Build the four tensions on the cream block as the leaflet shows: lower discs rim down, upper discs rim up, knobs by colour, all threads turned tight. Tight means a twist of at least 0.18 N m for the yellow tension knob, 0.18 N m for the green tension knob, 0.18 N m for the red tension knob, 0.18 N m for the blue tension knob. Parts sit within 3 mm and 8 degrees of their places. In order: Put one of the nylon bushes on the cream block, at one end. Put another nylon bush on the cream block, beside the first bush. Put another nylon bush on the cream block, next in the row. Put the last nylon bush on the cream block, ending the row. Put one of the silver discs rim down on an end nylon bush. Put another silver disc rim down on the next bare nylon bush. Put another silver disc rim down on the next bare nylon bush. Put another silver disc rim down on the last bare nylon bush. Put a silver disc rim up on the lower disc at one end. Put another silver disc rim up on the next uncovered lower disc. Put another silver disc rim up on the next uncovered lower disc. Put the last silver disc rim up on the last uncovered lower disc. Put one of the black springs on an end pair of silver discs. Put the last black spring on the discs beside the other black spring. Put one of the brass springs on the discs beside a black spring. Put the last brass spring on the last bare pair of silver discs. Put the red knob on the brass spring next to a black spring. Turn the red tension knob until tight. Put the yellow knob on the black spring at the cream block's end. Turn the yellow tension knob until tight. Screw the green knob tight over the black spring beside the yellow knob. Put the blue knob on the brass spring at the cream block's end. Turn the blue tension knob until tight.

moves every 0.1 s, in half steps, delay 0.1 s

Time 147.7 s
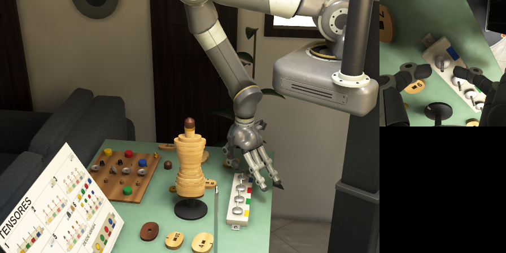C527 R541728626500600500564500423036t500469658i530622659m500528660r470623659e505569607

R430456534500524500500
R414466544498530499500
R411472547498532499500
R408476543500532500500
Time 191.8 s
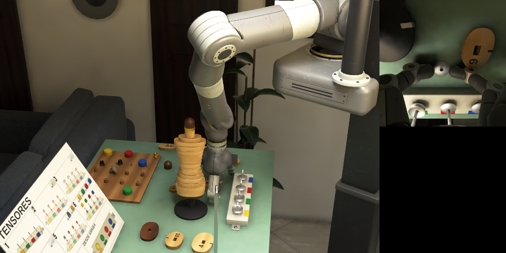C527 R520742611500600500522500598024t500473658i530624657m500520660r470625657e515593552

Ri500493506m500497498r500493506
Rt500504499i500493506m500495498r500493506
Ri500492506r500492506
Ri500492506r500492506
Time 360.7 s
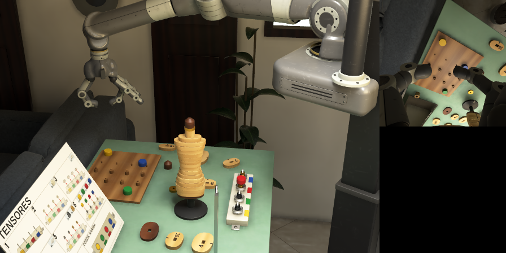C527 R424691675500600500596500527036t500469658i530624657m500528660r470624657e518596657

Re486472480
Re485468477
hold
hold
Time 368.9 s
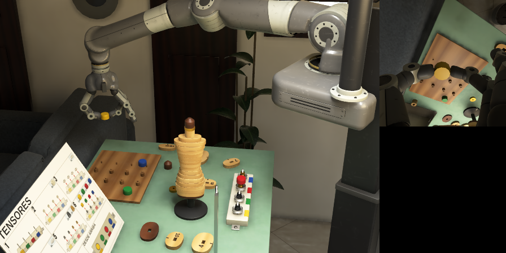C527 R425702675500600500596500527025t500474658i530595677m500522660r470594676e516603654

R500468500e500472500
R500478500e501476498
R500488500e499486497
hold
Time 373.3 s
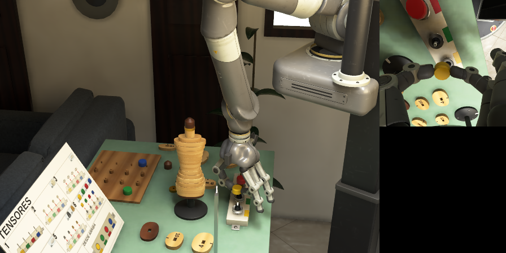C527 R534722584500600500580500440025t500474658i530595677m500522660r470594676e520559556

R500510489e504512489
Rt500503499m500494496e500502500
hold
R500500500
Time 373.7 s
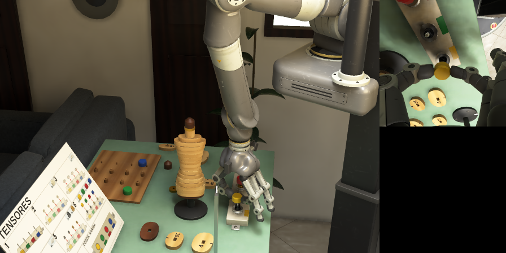C527 R534725580500600500580500440025t500473658i530595677m500522660r470594676e521562552

hold
R501502503
R503502503
R503506503
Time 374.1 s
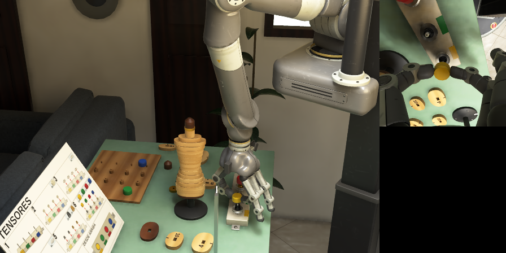C527 R534725580500600500580500440025t500473658i530595677m500522659r470594676e521562552

R502508501
R500508500
R500508500
R500508500
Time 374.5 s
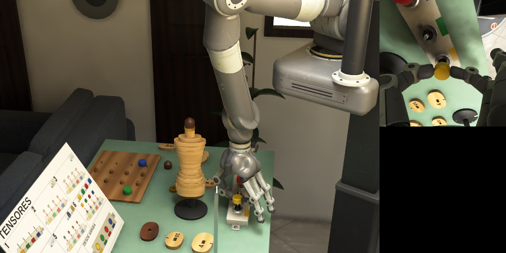C527 R534727580500600500580500440025t500473658i530595677m500522659r470594676e520564552

R500508500
Rm500495499
hold
hold
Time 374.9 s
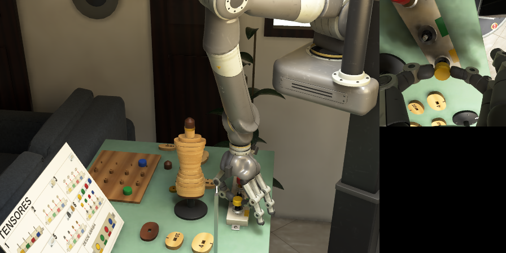C527 R535728580500600500580500440025t500474657i530595677m500522659r470594676e520566551

R499500502500532500500e501498496
R500500500500564500500e501500498
R500500500500574500500e499500504
R499500502500576500500e499500502
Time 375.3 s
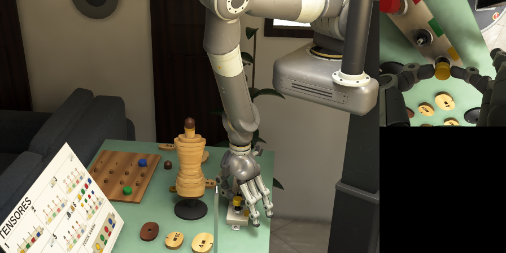C527 R535728580500600500563500423025t500474657i530595677m500522660r470594676e520566551

R499500502500574500500e500500500
R499500502500568500500e500502500
R499500502500542500500m500493497
R499500502500514500500
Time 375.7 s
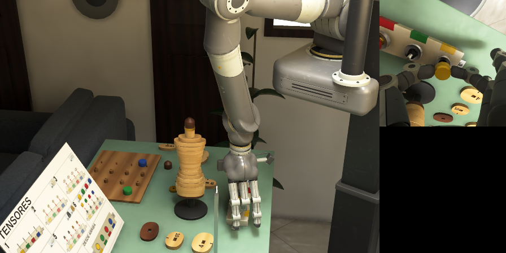C527 R535728580500600500512500401025t500474657i530595677m500523660r470594676e521566550

hold
hold
R499500502500494500500t500501500m500496499
R499500502500482500500t500501500m500499500e507504488
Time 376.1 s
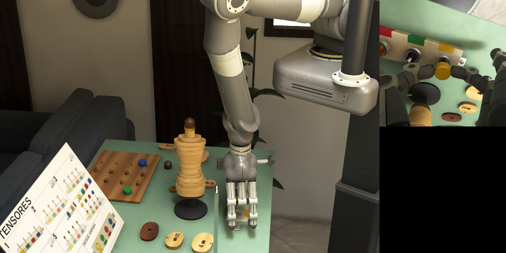C527 R535728580500600500506500400025t500474657i530595677m500522660r470594676e520566551

R499500502500446500500t500498500m500502500
R499500502500410500500m500502500
R499500502500396500500t500498500
R502500501500402500500t500499500e549526435
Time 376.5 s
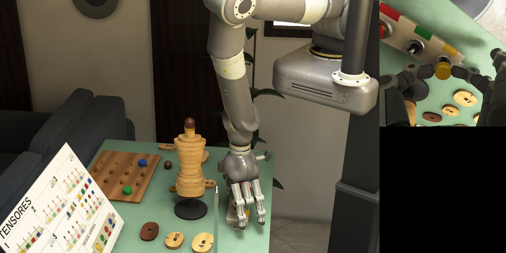C527 R534728580500600500543500410028t500473658i530595677m500525660r470594676e525568544

R502500501500440500500
hold
R499500502500498500500i500502499r500502499
Ri500504498r500504498
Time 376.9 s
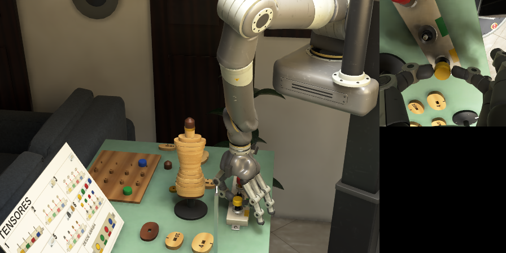C527 R534728580500600500580500440029t500472658i530595677m500525660r470594676e531571535

Ri500515491r500515492
Rt500504501i500529481m500497500r500529481
R501500498500506500500t500503499i500524484m500495498r500524484
R501500498500518500500t500503500i500517488m500497500r500517488
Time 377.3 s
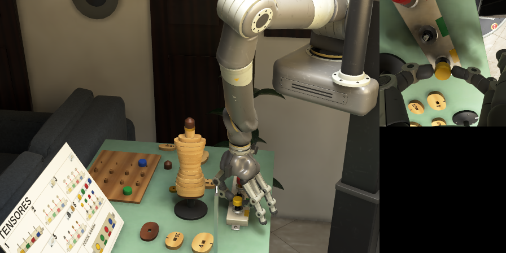C527 R534728580500600500580500440029t500472658i530608669m500525660r470608669e531571535

R501500498500554500500t500503498i500503497m500495497r500504497
R501500498500588500500t500506497i500496503m500489495r500494505
R500500500500602500500t500509496i500492507m500486493
R500500500500598500500t500508496i500493506m500488494r500492506
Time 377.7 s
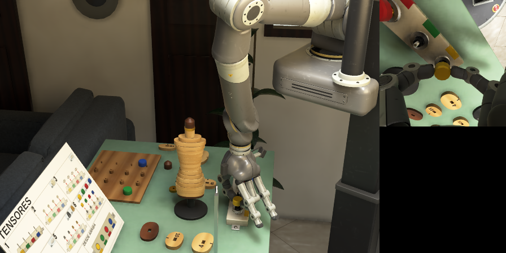C527 R535728580500600500551500414025t500474658i530620661m500523660r470622659e526568542

R500498500500560500500t500508497i500495504m500488495r500492506
Rt500506498i500495504m500489496r500492505
R500498500500502500500m500490496r500492505
Rt500505498i500497502m500492497r500492505
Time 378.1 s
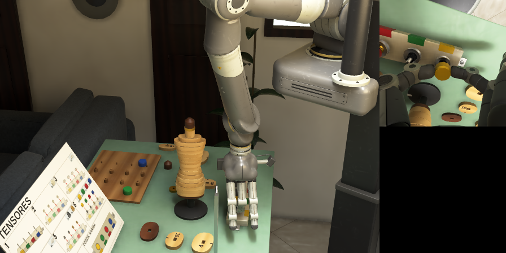C527 R535728580500600500506500400024t500475657i530612668m500522660r470612667e521566550

Rt500504498i500498501m500493497r500492505
R500500500500498500500t500503499m500495498r500495503
R500500500500494500500t500501499i500501500m500498499r500501499
R500500500500482500500t500499500m500501500r500505497
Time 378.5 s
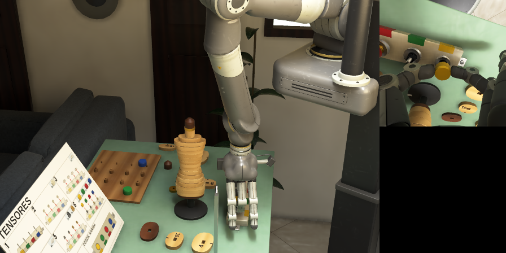C527 R535728580499600500506500400024t500475658i530608670m500523660r470603672e521566550

R500500500500448500500t500498500m500502500e521508465
R500500500500412500500t500498500
R501500498500396500500
R500500500500402500500e550526433
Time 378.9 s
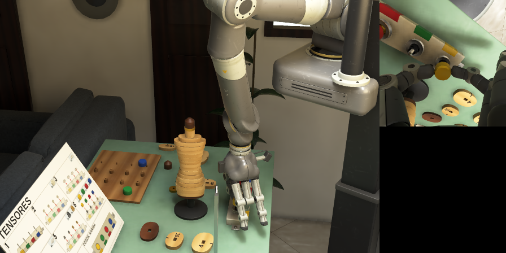C527 R534728580500600500544500410028t500473658i530608670m500524660r470607670e525568543

R500500500500442500500t500499500
R500500500502482501500
hold
hold
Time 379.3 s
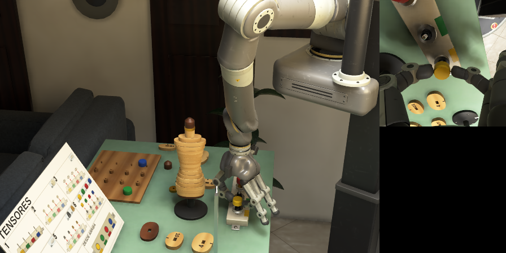C527 R534728580500600500580500440029t500472658i530608670m500525660r470608670e532571535

R502498501500506500500t500504500i500517487m500497500r500517487
R502498501500518500500t500504499i500516487m500495498r500515489
R500498500500552500500t500508497i500510492m500489495r500507495
R500500500500588500500t500509496i500497502m500487493r500493505
